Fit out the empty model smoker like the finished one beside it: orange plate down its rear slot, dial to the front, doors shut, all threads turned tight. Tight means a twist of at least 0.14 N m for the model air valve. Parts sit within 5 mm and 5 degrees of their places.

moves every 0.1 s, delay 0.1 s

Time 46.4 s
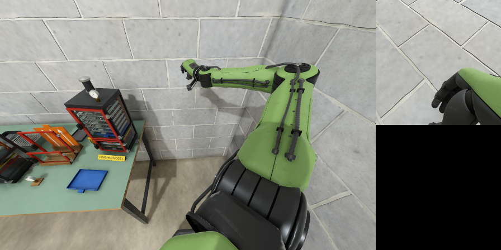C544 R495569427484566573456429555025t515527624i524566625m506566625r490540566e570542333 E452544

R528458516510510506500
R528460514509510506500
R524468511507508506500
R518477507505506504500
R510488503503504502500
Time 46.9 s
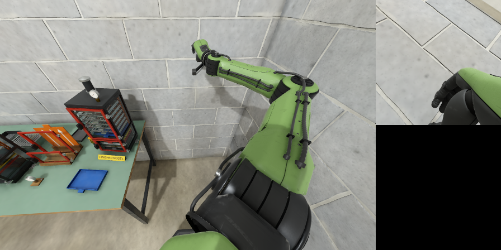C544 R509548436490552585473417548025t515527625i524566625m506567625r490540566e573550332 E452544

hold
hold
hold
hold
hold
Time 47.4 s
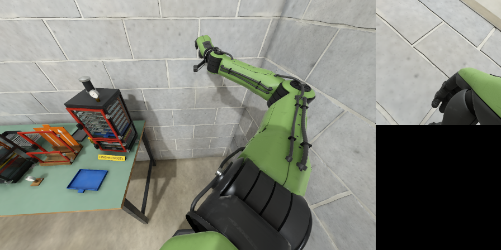C544 R512545437493550587476415547025t515527625i524566625m506567625r490540566e573552332 E452544

hold
R499499499
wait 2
R500500500
hold
B500500505
B500500514
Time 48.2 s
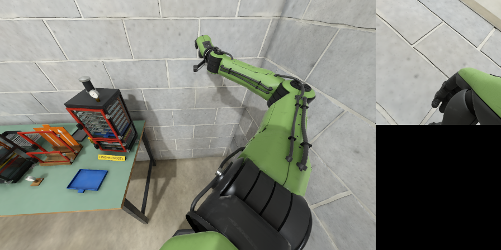C544 R511545437493549587476415547025t515527625i524566625m506567625r490540566e573552332 E452544

B500500526
R498500500 B500500537
B500500547
R498500499 B500500556
B500500563
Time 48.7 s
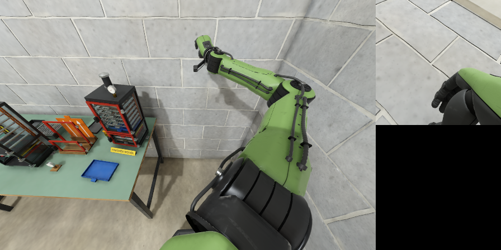C544 R511545437492550587476415547025t515527625i524566625m506567625r490540566e575552330 E452544

R498499499 B500500570
B500500576
R498500499500499500500 B500500580
B500500583
B500500585
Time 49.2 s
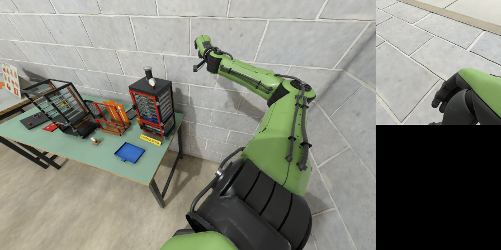C544 R511545437492550586476415547025t515527625i524566625m506567625r490540566e577552330 E452544

B500500586
B500500585
B500500582
B500500578
B500500573
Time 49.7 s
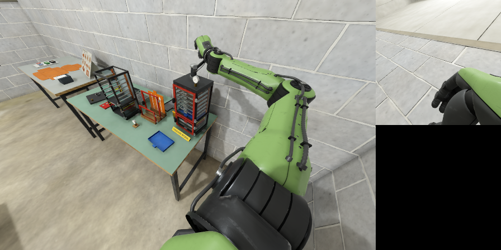C544 R511545437492550586476415547025t515527625i524566625m506567625r490540566e576552330 E452544

B500500566
B500500559
R501499500 B500500550
B500500541
B500500530
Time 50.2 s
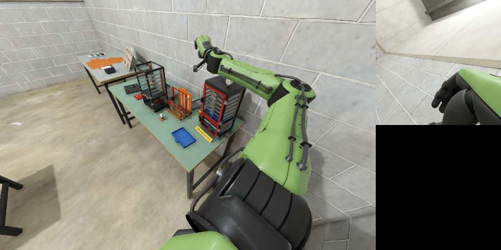C544 R511545437492550586476415547025t515527625i524566625m506567625r490540566e575552331 E452544

B500500519
R502500500500501500500 B500500508
hold
hold
R500499500
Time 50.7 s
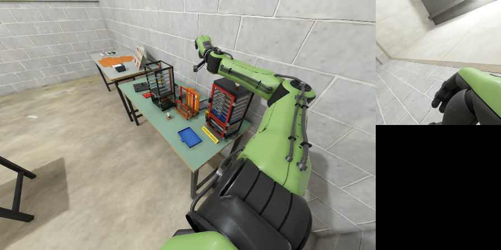C544 R511545437493550587476415547025t515527625i524566625m506567625r490540566e573552332 E452544

hold
hold
hold
B502500500
B507500500
B515500500
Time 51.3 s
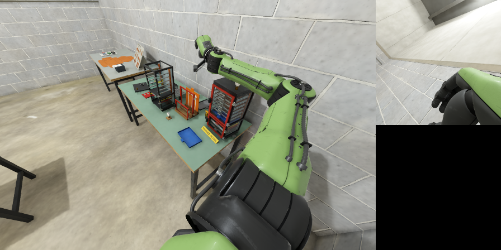C544 R511545437493550587476415547025t515527625i524566625m506567625r490540566e573552332 E452544

B524500499
B533500499
B542500498
B549500498
B555500498
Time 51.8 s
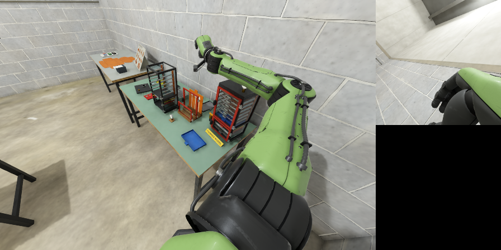C544 R511545437492549587476415547025t515527625i524566625m506567625r490540566e573552332 E452544

B561500498
B566500497
B570500497
B573500497
B575500497
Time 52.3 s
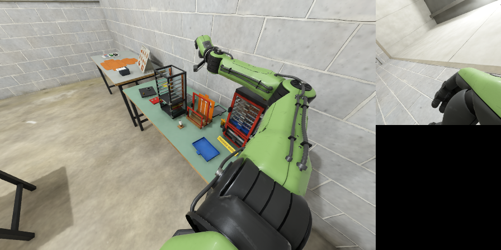C544 R511545437493550587476415547025t515527625i524566625m506567625r490540566e573552332 E452544

B575500497
B574500497
B573500497
B570500497
B567500498
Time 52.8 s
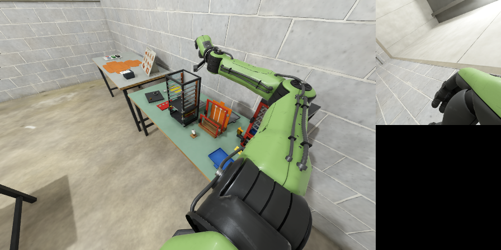C544 R511545437493550586476415547025t515527625i524566625m506567625r490540566e573552332 E452544

B562500498
B556500498
B549500498
B542500498
B535500498
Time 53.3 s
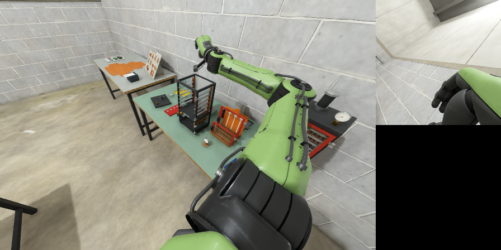C544 R512545437493550586476415547025t515527625i524566625m506567625r490540566e574552331 E452544

B526500499
B517500500
B508500500
hold
hold
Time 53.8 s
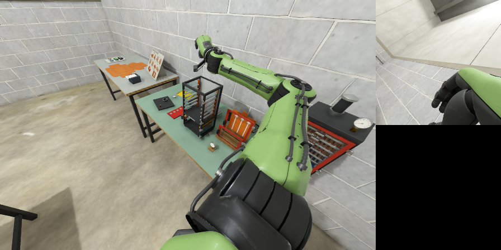C544 R512545437493550586476415547025t515527625i524566625m506567625r490540566e574552331 E452544

hold
hold
B500500500
B500500494
B500500481
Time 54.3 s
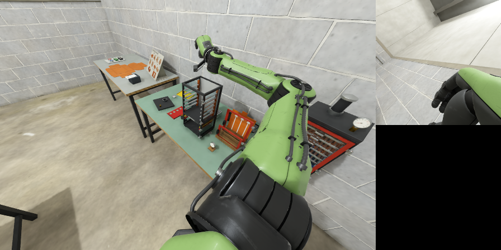C544 R511545437493550586476415547025t515527625i524566625m506567625r490540566e573552332 E452544

B500500465
R502499500 B500500450
B500500438
R502500500 B500500430
R501500500 B500500425
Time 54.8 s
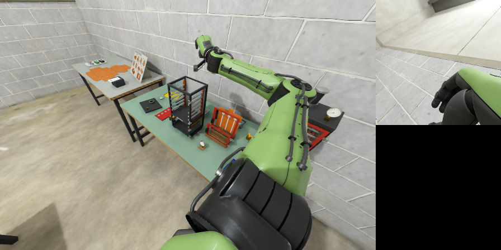C544 R512545437493550587476415547025t515527625i524566625m506567625r490540566e573551332 E452544

B500500424
B500500426
B500500433
B500500443
B500500456
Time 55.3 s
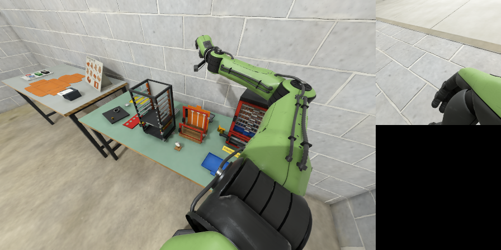C544 R512545437493550587476415547025t515527625i524566625m506567625r490540566e573552332 E452544

R498500499 B500500471
B500500487
R497500499
hold
hold
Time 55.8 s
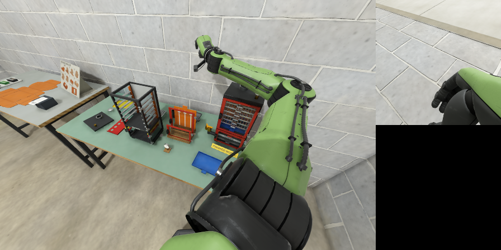C544 R512545437492550587476415547025t515527625i524566625m506567625r490540566e573552332 E452544

hold
hold
R510502505499504502500
R520505510499508504500
R532510515498512507500
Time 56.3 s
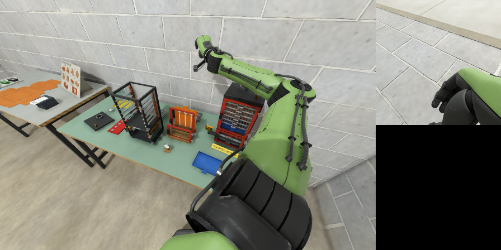C544 R513545438493550586477415547025t515527625i524566625m506567625r490540566e573552332 E452544

R538516518496515509500
R539522519494516510500
R536528517493516510500
R530533514491515509500
R526537511490514509500
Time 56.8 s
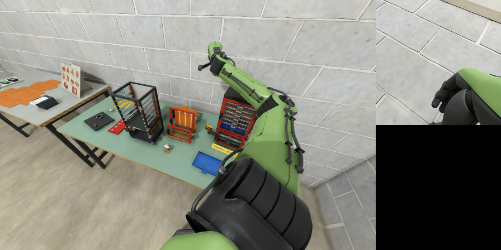C544 R531555446506557582503418557025t515527625i524566625m506567625r490540566e569567334 E452544

R519541509488513509500
R513544507487512509500
R503548504485511509500
R496550501484509508500
R486550498483507508500
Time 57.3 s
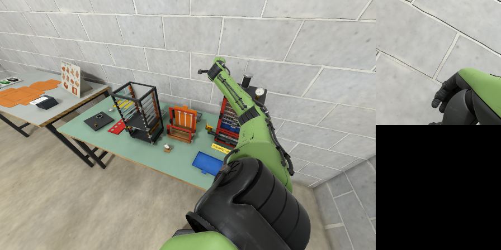C544 R540578450513575565530434569025t515527625i524566625m506567625r490540566e557580337 E452544

R480549496483505508500
R472546494483504507500
R466543492483502507500
R461538489483500506500
R458534488484499505500
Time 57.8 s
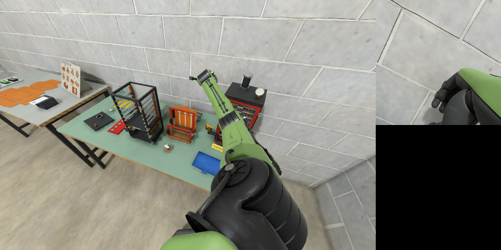C544 R528603447506592539543462582025t515527625i524566625m506567625r490540566e539588340 E452544

R455530486484497505500
R453527484484496505500
R451522483485495504500
R453517483487495504500
R463511486490496503500
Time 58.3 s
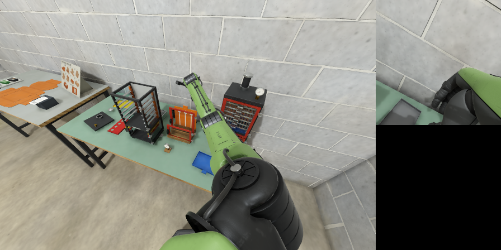C544 R505619439497599512541491591025t515527625i524566625m506567625r490540566e521589342 E452544

R474507489493497502500
R486503494496498501500
R494501498
hold
hold
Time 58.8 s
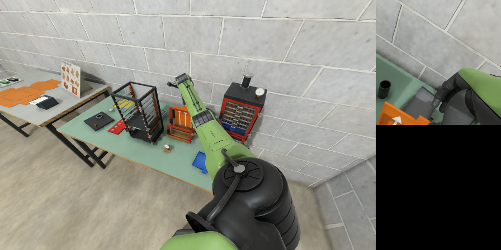C544 R493623434494600500537502593025t515527625i524566625m506567625r490540566e513588342 E452544

hold
R498502501499499500500
R498506502
R498510501
R499514500
R499517500500500500500
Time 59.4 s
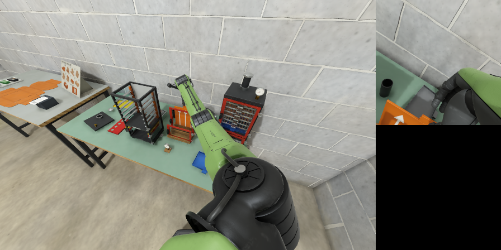C544 R492626434493600499536503593025t515527625i524566625m506567625r490540566e512587342 E452544

R500517500
R500516499
R500514499
R500508499
hold
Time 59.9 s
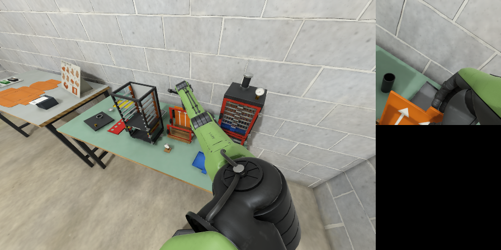C544 R492634434493600499535503593025t515527625i524566625m506567625r490540566e512589341 E452544

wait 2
R500500500t500506500i500495500m500496500
hold
Rt500506500i500495500m500495500
Rt500505500i500495500m500495500
Rt500505500i500495500m500495500
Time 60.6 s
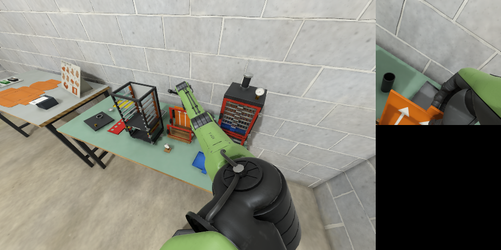C544 R492634434493600499535503593015t515533625i524561625m506563625r490540566e512590341 E452544

Rt500505500i500495500m500495500
Rt500505500i500495500m500495500
Rt500505500i500495500m500495500
Rt500502500m500495500
Rt500505498i499497499m500499499
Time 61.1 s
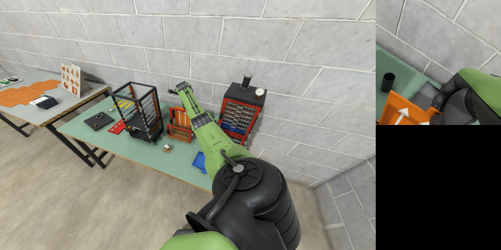C544 R492634434493600499535503593002t515538625i524555626m506555626r490540566e512590341 E452544

Rt501513495i499495497m500497497r500500498
Rt502520492i498492496m500494496r500500497
Rt502520492i498491496m499492496r500500497
Ri497490496m499492496r500500497
Rr500500497
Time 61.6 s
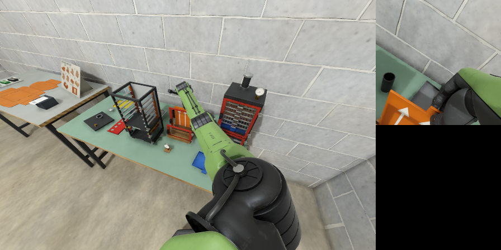C544 R492634434493600499536503593000t515540624i524554625m506555625r490540563e512590341 E452544

Rr500500497
Rr500501497
Rr500498498
Rr500497499
hold
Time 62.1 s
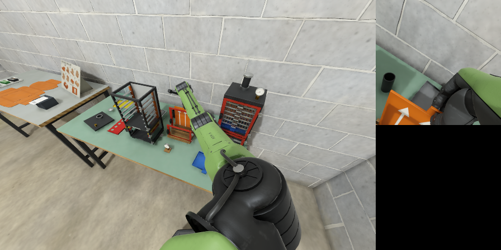C544 R492634434493600499535503593000t515540624i523554625m506554625r490539559e512590341 E452544

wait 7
R500496500
R500492501
R500486501
R499480501
R499474501
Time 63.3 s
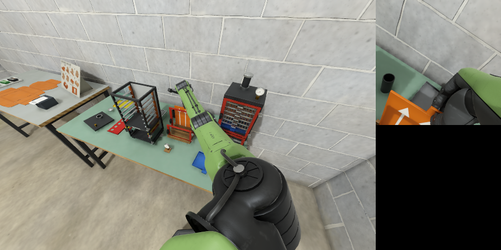C544 R492632434493600499536503593000t515540624i523554625m506555625r490538559e512589341 E452544

R500472500
R500475500
R500480499
R500485499
R500489499
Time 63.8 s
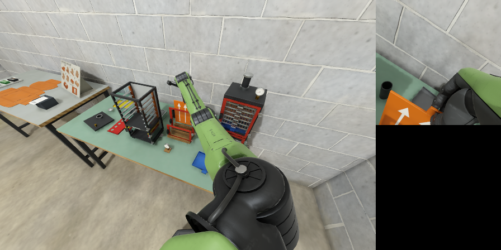C544 R492621434493600499535503593000t515540624i523554625m506555625r490538559e512585343 E452544

R500493500
hold
hold
R500499499
R500498499
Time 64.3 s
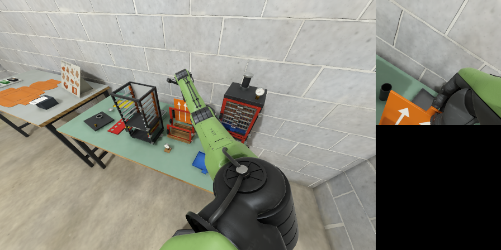C544 R492618434493600499535503594000t515540624i523554625m506555625r490538559e512584343 E452544

R500495499500499500500
R499490500
R498483501500498500500
R497477501500497500500
R497468501500495500500
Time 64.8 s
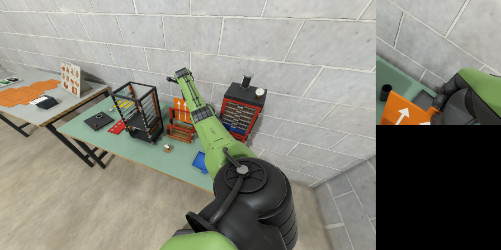C544 R492615435493600499534503594000t515540624i523554625m506555625r490538559e512583343 E452544

R497461501500494500500
R497453500500493500500
R498450499500492500500
R499449498501492500500
R500451496501492500500
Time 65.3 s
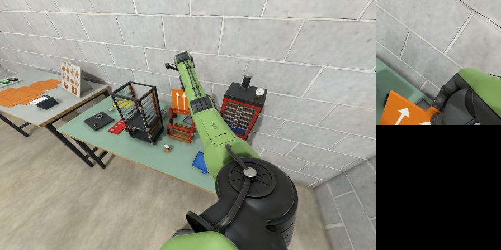C544 R490596435493600498523504597000t515540624i523554625m506555625r490538559e510572346 E452544

R501454495500492500500
R502458495500493500500
R502466495501494500500
R502475495501496500500
R502483497500497500500
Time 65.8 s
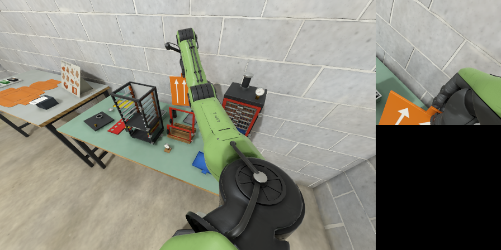C544 R491575434494600498511502599000t515540624i523554625m506555625r490538559e509561348 E452544

R501489498
R500494498
hold
hold
hold
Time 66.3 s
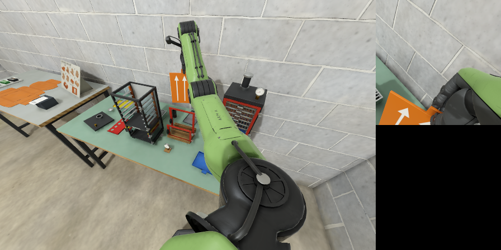C544 R491570433493600498508502600000t515540624i523554625m506555625r490538559e509558348 E452544

R500497499
R500493499e500495500
R500487499e500488500
R500480499e500482500
R500476499e500478500
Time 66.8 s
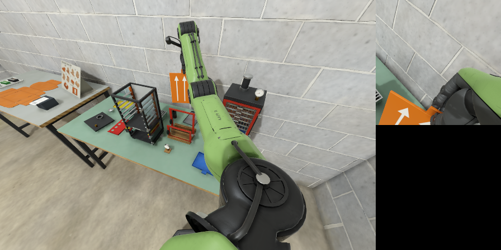C544 R491570433494600498508502600000t515540624i523554625m506555625r490538559e509558348 E452544

R500471499e500474500
R500467499e500472500
R500468499e500473500
R500472499e500475500
R500474499e500476500
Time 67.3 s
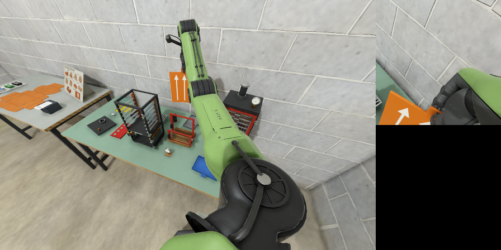C544 R491569433493600499508502600000t515540624i523554625m506555625r490538559e509557348 E452544

R500474499e500476500
R500473499e500476500
R500474499e500476500
R500474499e500476500
R499474499e500476500
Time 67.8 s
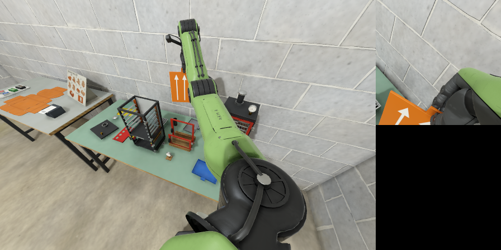C544 R491568433493600498508502600000t515540624i523554625m506555625r490538559e509557348 E452544

R499474499e500476500
R499474499e500476500
R500474499e500476500
R500477499e500477500
R500482499e500481500
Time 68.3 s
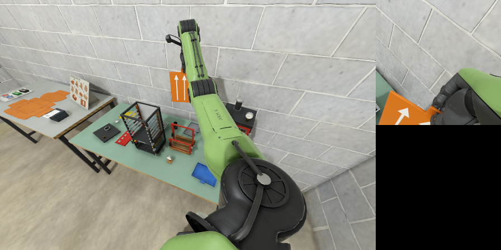C544 R491569433493600498508502600000t515540624i523554625m506555625r490538559e509557348 E452544

R500488499
hold
R500497499
hold
hold
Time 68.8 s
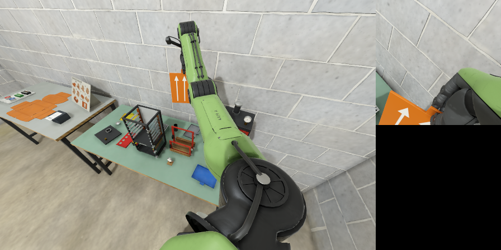C544 R491570433493600498508502600000t515540624i523554625m506555625r490538559e509558348 E452544

hold
B500500501
B500500508
B500500522
R498498498 B500500539
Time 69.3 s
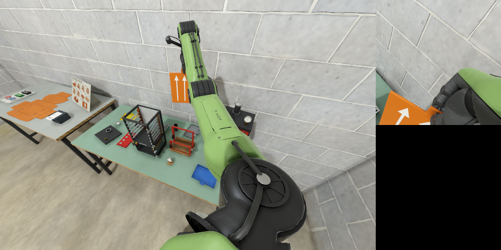C544 R491570433493600498508502600000t515540624i523554625m506555625r490538559e509558348 E452544

R496498498 B500500554
R495498498 B500500564
R496498498 B500500572
B500500576
R500498498500500499500 B500500577
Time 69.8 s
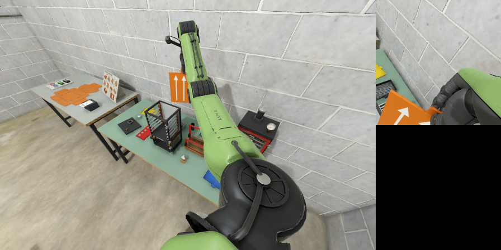C544 R491570433493600498508502600000t515540624i523554625m506555625r490538559e509558348 E452544

B500500574
B500500568
R500497498500500500500 B500500559
B500500548
R502497499 B500500534
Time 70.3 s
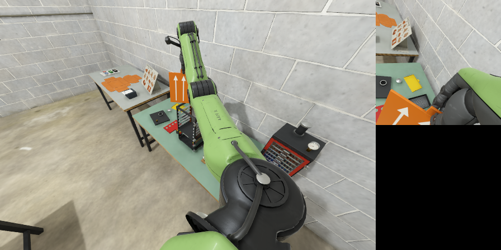C544 R491570433494600498507502600000t515540624i523554625m506555625r490538559e509558348 E452544

R504497499 B500500518
hold
R504498499
hold
hold
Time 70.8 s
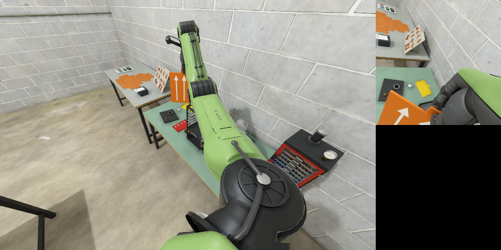C544 R491570433494600498507502600000t515540624i523554625m506555625r490538559e509558348 E452544

hold
hold
B502500500
R501498499 B507500500
B515500500
